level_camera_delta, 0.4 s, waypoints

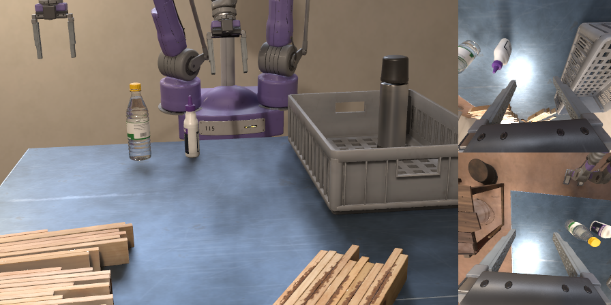R -488 257 1784, 0 100 0, 100 0 8, 80. L -8 315 1798, 6 91 -42, 99 0 14, 80. Camera 1357, -1 30 95, 100 3 0

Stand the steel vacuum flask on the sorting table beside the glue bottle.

R500500500 L643461496500482500500
